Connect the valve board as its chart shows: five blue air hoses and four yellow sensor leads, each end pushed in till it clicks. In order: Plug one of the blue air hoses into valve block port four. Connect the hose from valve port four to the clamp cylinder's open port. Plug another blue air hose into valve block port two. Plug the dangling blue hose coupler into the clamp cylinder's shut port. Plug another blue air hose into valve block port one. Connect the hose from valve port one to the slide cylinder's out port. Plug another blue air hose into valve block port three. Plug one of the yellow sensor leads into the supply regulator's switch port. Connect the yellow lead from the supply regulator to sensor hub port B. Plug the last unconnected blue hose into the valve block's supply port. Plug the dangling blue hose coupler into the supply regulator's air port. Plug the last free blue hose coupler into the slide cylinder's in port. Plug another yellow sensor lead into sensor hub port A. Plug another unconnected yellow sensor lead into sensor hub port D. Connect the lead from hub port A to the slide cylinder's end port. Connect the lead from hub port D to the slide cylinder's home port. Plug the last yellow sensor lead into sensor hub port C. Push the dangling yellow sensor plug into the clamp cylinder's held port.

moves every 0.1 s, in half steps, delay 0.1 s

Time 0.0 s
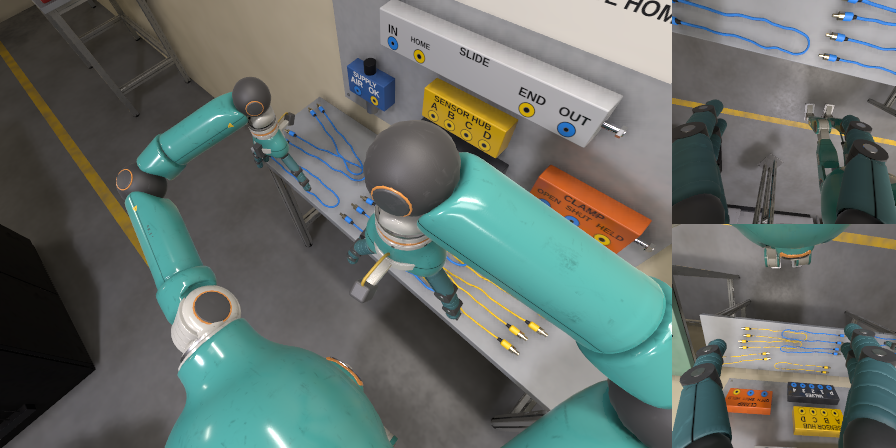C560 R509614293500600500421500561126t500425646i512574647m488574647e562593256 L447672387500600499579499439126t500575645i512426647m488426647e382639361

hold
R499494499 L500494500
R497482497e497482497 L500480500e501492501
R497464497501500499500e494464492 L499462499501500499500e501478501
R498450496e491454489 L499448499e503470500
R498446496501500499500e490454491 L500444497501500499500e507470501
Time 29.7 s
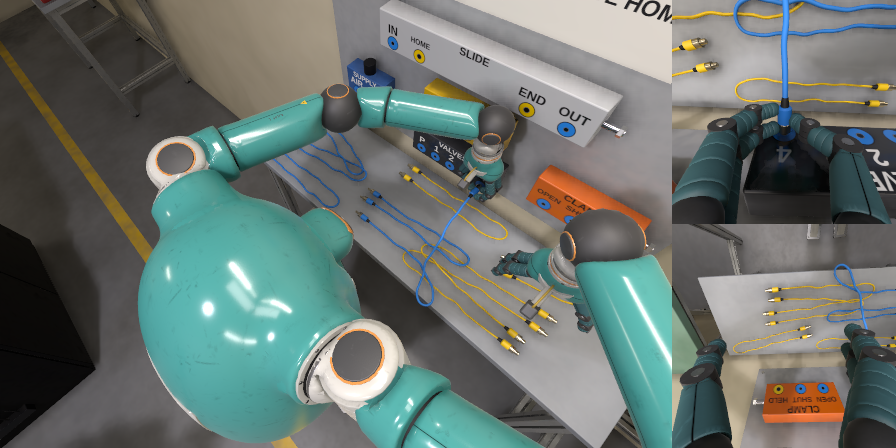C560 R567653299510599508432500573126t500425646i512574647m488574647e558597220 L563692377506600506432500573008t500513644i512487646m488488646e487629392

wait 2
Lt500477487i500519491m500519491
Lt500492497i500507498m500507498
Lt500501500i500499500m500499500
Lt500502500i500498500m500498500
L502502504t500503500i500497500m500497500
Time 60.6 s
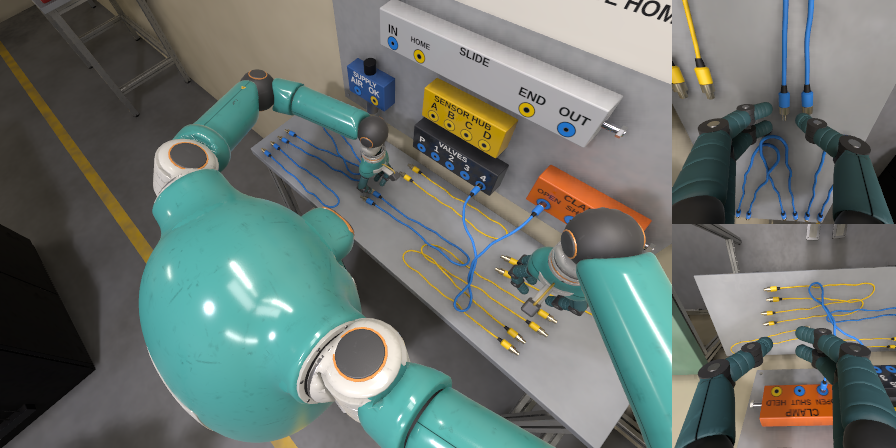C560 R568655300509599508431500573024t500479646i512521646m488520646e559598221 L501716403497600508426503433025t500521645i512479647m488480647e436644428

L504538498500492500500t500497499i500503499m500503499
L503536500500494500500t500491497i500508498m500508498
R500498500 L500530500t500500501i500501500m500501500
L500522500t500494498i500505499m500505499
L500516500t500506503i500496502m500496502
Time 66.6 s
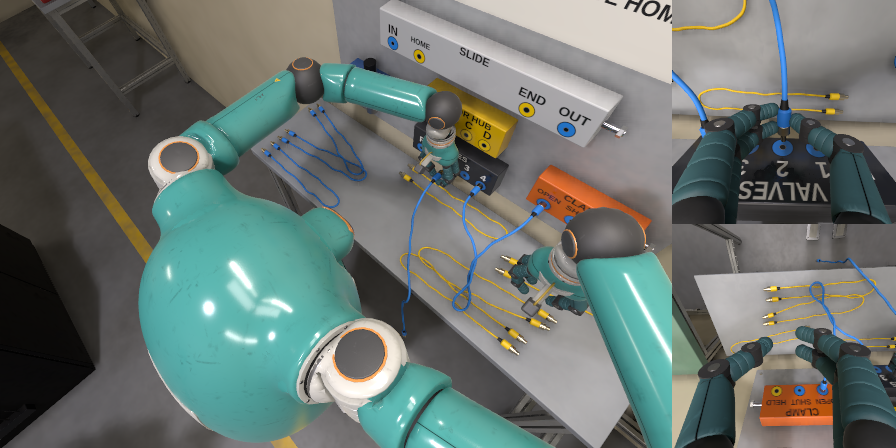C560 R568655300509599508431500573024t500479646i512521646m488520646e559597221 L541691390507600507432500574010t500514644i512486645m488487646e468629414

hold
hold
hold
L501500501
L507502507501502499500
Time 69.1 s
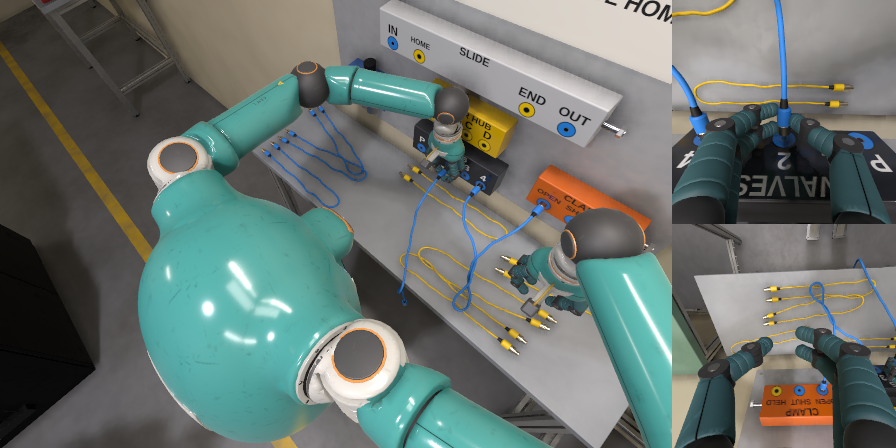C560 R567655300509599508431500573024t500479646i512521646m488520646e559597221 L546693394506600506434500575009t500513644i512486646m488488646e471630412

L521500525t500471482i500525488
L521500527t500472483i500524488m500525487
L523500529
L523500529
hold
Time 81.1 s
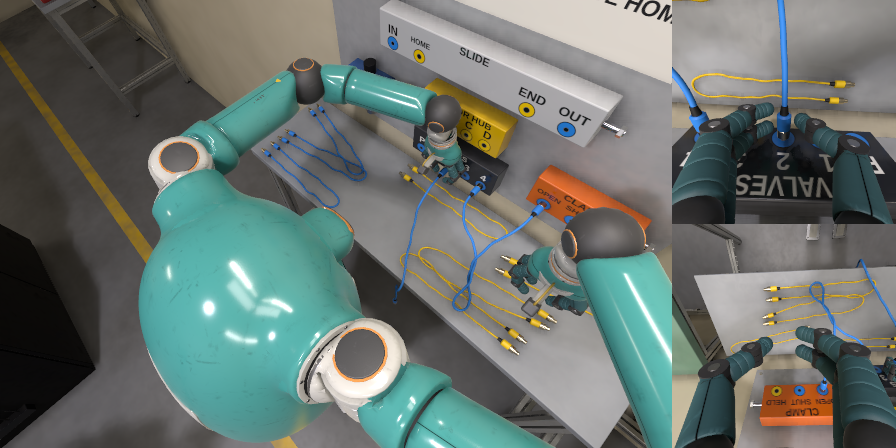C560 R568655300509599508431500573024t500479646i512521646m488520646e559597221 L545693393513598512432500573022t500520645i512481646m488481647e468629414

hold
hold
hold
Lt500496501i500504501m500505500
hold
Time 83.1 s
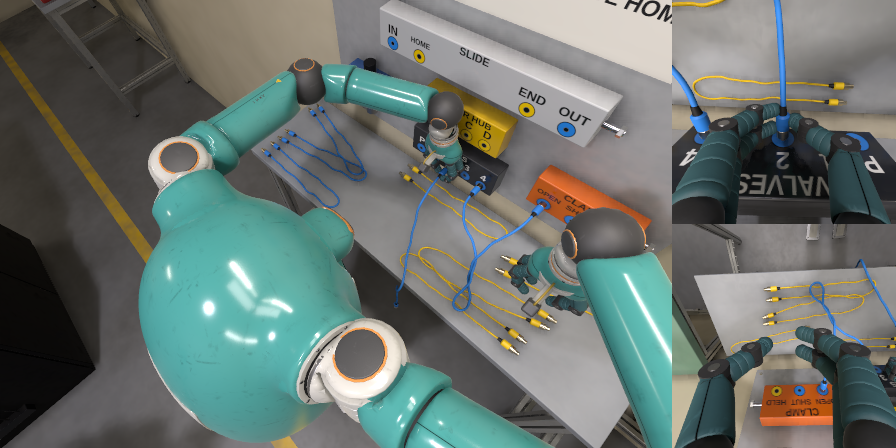C560 R568655300509599508431500573024t500479646i512521646m488520646e559598221 L545692393511599510432500573007t500512645i512489646m488487646e469629414

hold
L500500503500500500500
hold
hold
hold
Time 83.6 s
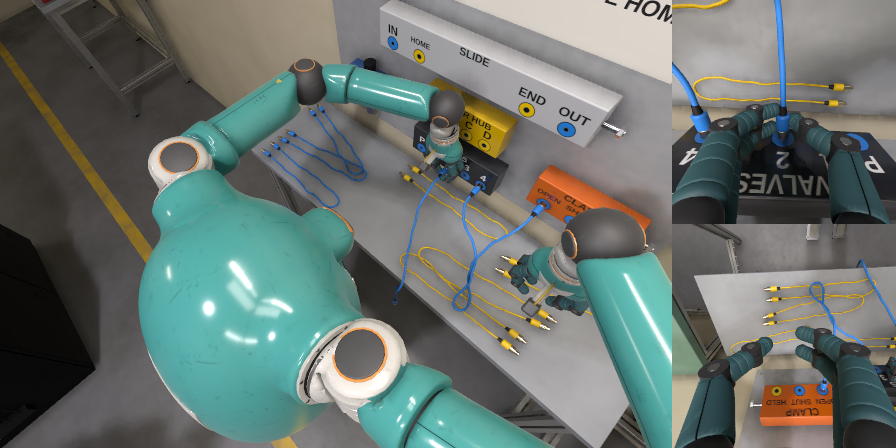C560 R568655300509599508431500573024t500479646i512521646m488520646e559597221 L545692393510599509432500573007t500512645i512489646m488487646e469629413

hold
hold
hold
hold
L502502504
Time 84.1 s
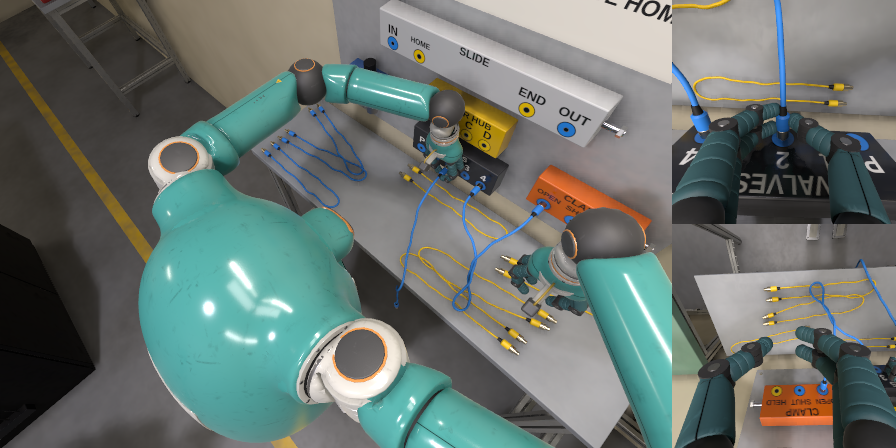C560 R568655300509599508431500573024t500479646i512521646m488520646e559597221 L545692393510599509432500573007t500512645i512489646m488487646e469629413

L506502508t500467479i500526486m500528486
L511502515
L515500522
L520500526
L520500529
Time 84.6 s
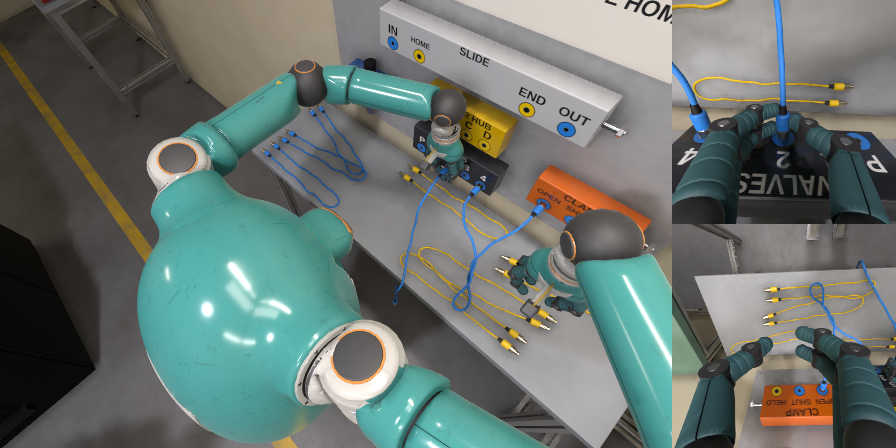C560 R567655300509599509431500573024t500479646i512521646m488520646e559598221 L546692394509599508432500573007t500512645i512489646m488487646e470629413

L517500523
L518500525
hold
L517500523
L509500517
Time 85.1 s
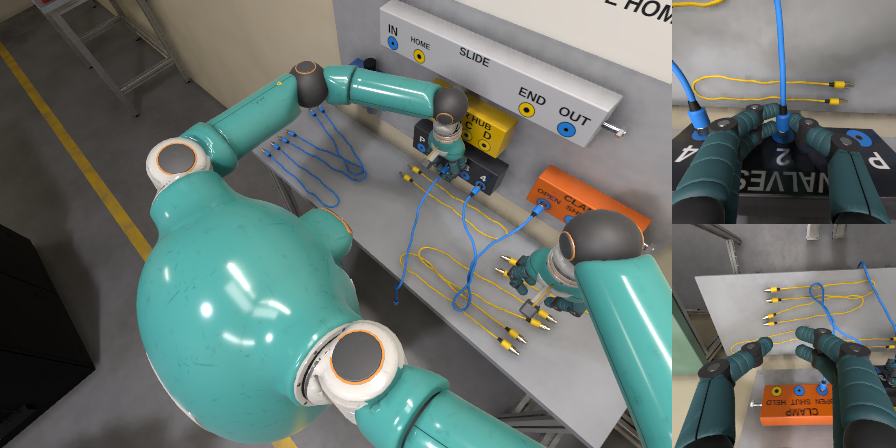C560 R567655300509599509431500573024t500479646i512521646m488520646e559598221 L546692394508599508432500574007t500512645i512489646m488487646e470630412

L505500510
L502500504
L499500501e497492503
L499500501
hold
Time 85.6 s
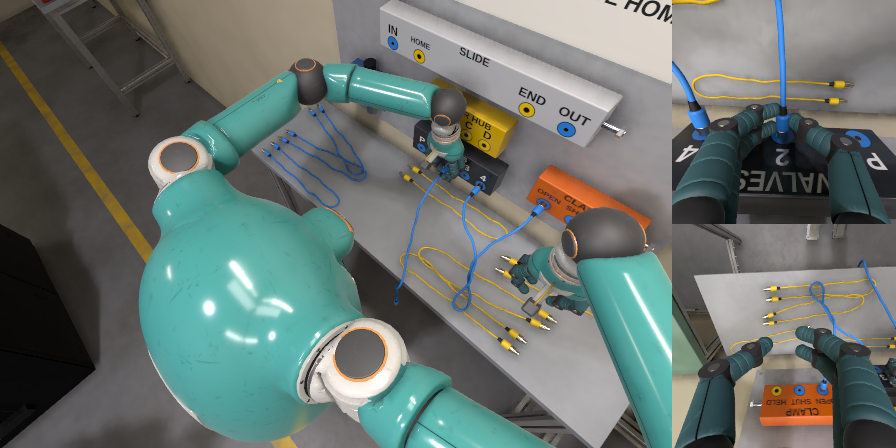C560 R568655300509599508431500573024t500479646i512521646m488520646e559597221 L546692394510599509432500573007t500512645i512489646m488486647e470628413

hold
hold
hold
R489514501496510504500t500495500i500504500m500504500
R479530500491520510500t500492500i500507500m500508500 L500498500t500476486i500518491m500521490
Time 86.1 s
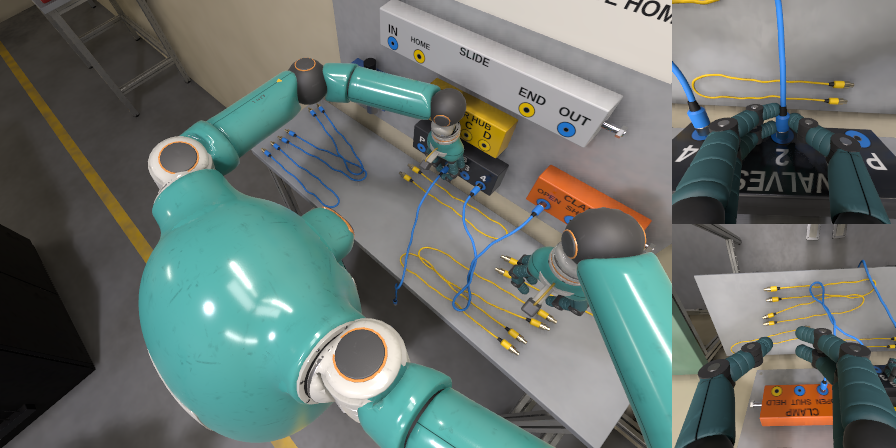C560 R567656300507599507434500575026t500478646i512521646m488521646e559598222 L546692394510599509432500573007t500512645i512489646m488486647e469628413

R474536498488526513500 L490484491t500494496i500503497m500506496
R476534497488528516500 L475466480t500508500i500492500m500495499
R473532497489528517500m500502500 L453446471t500510501i500491501m500494500
R474532496489530517500 L438436476i500490502
R476534497490530520500 L425444494
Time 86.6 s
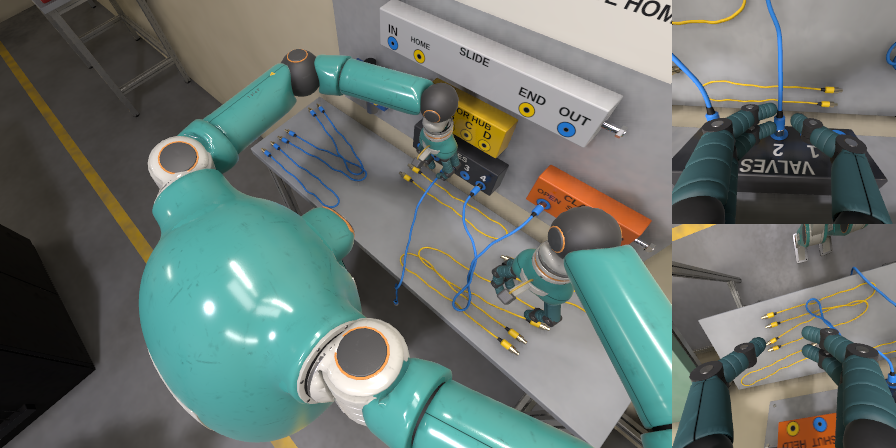C560 R560665299493600496455500589039t500471646i512527646m488528646e564600227 L537682390510599510432500573021t500520645i512481646m488481646e464623418

R477536498492530520500 L414454511i500498500
R477536498492530520500 L408462524
R477534498492528520500e505506507 L406466528e415474539
R477534498495528520500 L408470533e412474534
R477534498497530521500 L408472535e406476528
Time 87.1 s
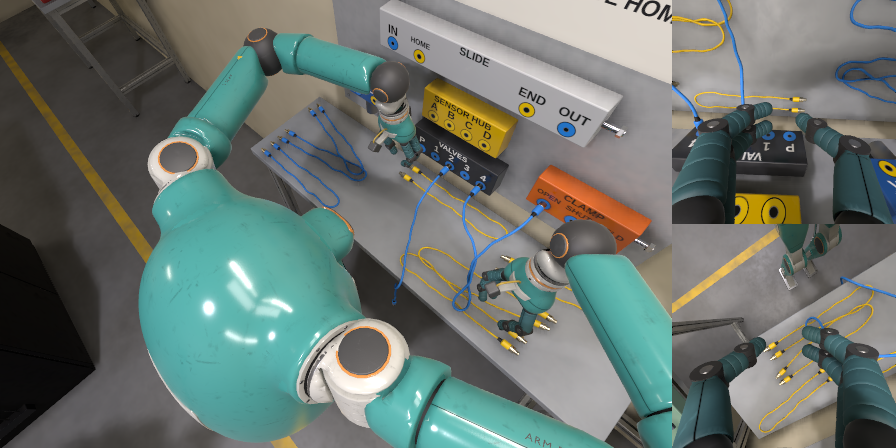C560 R554674299474596494479500598039t500471646i512528646m488528646e566603229 L516672395510599510431500573025t500522645i512479646m488480647e448618427

R477534498497530521500 L408476535
R477534498498530520500 L407474537
R477536498500530521500 L407476537
R477536498502530521500 L407474537
R477538498502530521500 L407474537499500504500
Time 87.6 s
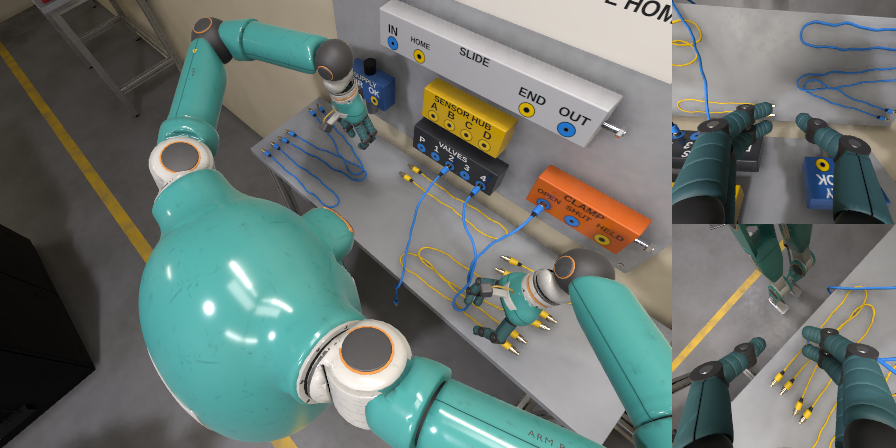C560 R546684299453588505510500600040t500471646i512528646m488528646e566607227 L488664407510599509431500573025t500522645i512479646m488480647e414611433

R479536500504528520500 L410474537
R477536501505528521500 L410476537
R477538501505530521500 L410476537
R477538501507530520500 L414476535
R477536501509530519500 L424478530
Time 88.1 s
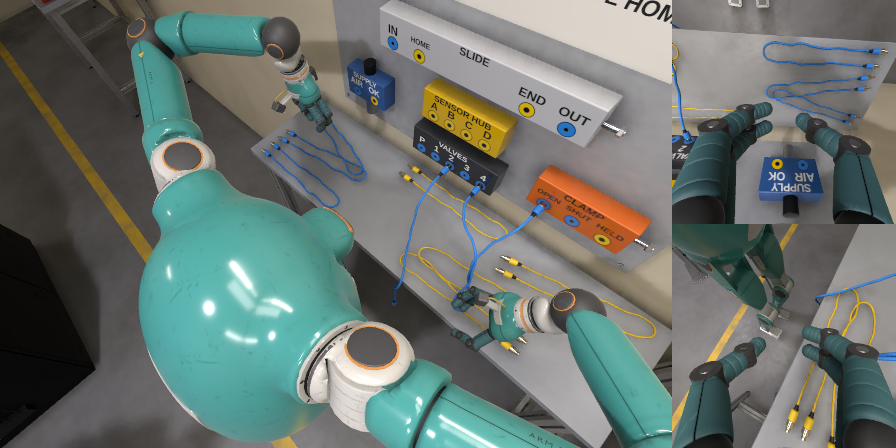C560 R540694300440577523537500593040t500471646i512528646m488528646e564610224 L464658417509599509431500573025t500522645i512479646m488480647e385603425

R479536502509530519500 L440484524
R479538502509530519500 L460490517
R478538504511528518500 L479494511
R478536504512530516500
R479536505514530518500
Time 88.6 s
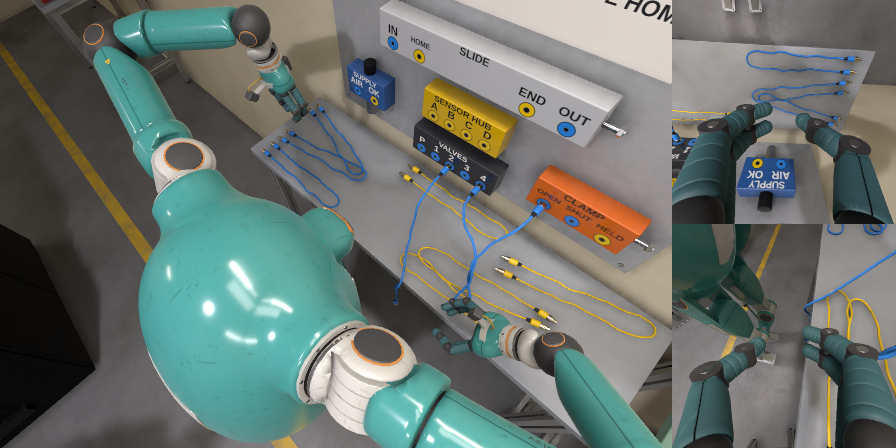C560 R535703301438564545558500581040t500471646i512528646m488528646e564614222 L454655421509599508432500573025t500522645i512479646m488480647e374599418

R479536505515528516500
R482530505512522511500e492540482
R489522503507516507500e485540472
R490516502507514507500e479542467
R492514503507514507500e477540468
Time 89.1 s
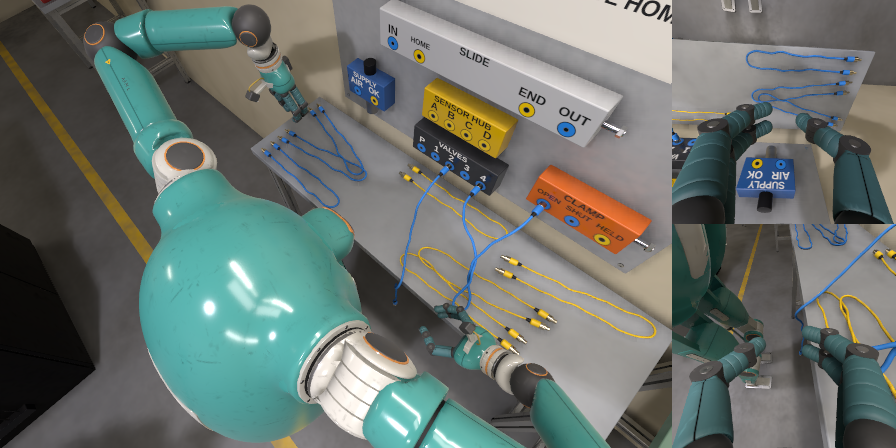C560 R530711303443551565575500566040t500471646i512528646m488528646e561626215 L454655421509599508431500573025t500522645i512479646m488480647e374599418

R489520503507516507500e472550466
R486526503512520508500e458566457 L500500500
R480532504515524511500e445578450
R479534505517528511500e433584449
R479538505517530511500e419592453
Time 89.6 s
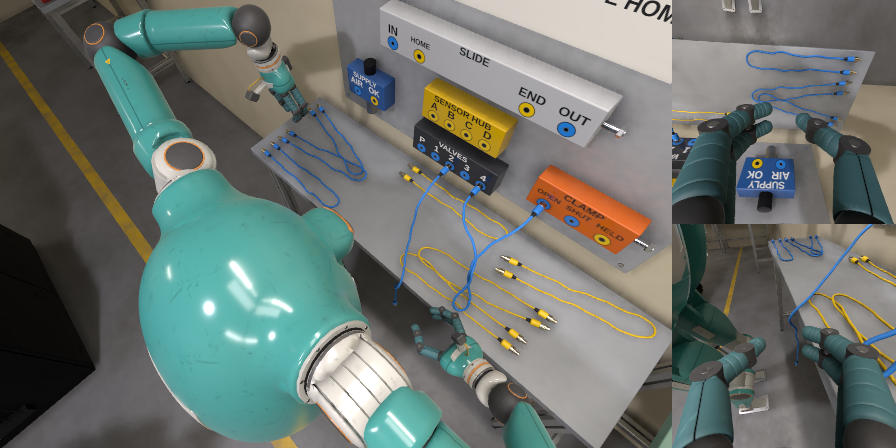C560 R527718305453538580586500551040t500471646i512528646m488528646e548644204 L454655421509599508431500573025t500522645i512479646m488480647e374599418

R478542504517532511500e405594456
R478538507519532509500e395590464
R475538507519530506500e383588474
R475538507520530505500e376582485
R478538507517526505500e381572497
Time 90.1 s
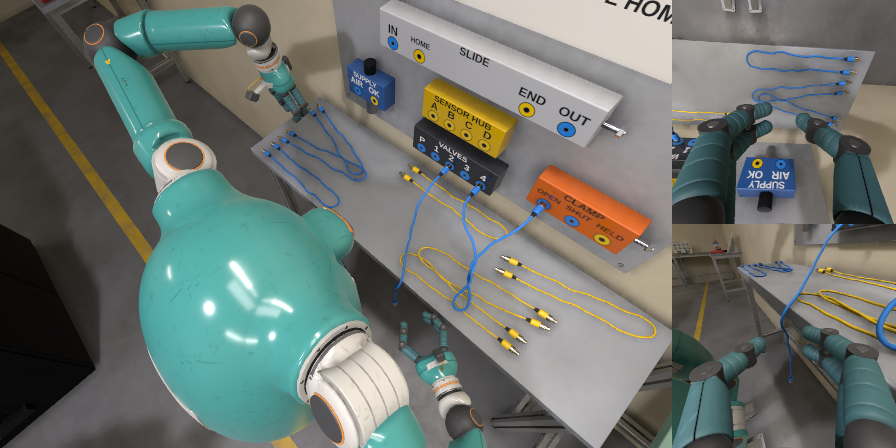C560 R521728307476519595597500524040t500471646i512528646m488528646e519669197 L454655421509599509431500573025t500522645i512479646m488480647e374599418

R479536508513522504500e400560509
R489520506507512501500e444532508
R496506502503504500500
R500500500
hold
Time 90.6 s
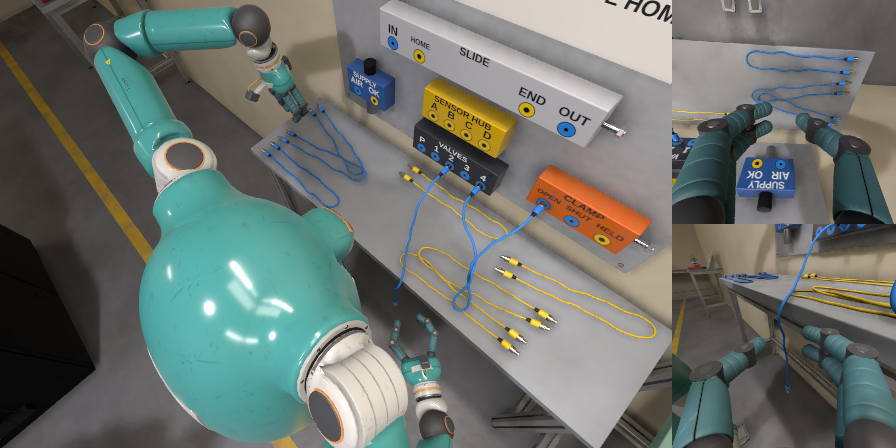C560 R519733308486512598599500514040t500471646i512528646m488528646e505677198 L454655421509599508431500573025t500522645i512479646m488480647e374599418

L500498500
R499504499
R499512499499500501500e503504503 L500498500e497500497
R497518497e504510504 Le497506497
R497522497499500501500e503514503 Le499514499
R500524500e504520504 L499496499501500499500e499520499
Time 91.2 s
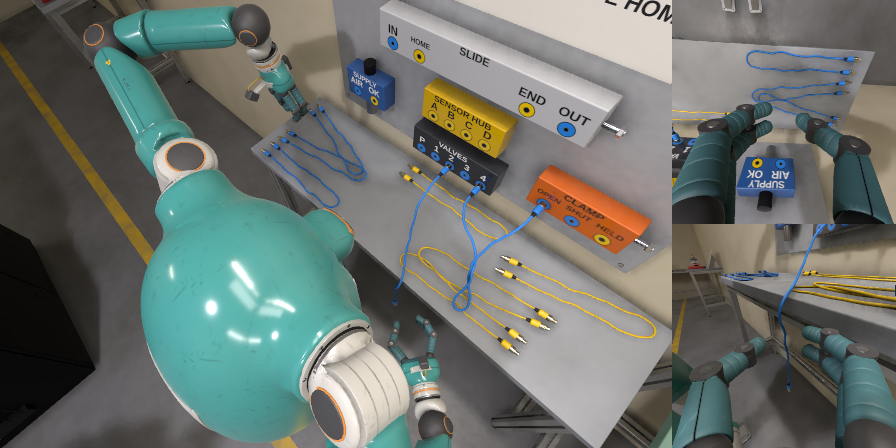C560 R518736308486513598599501514040t500471646i512528646m488528646e505679199 L454655421509599508431500573025t500522645i512479646m488480647e374600418

R501528501e504524504 Le499526499
R500534500e503528506 Le503532500
R500536500e502532504 Le504536501
R501538501e503536503 Le507540504
R501538501e503538503 L500500500e510544507
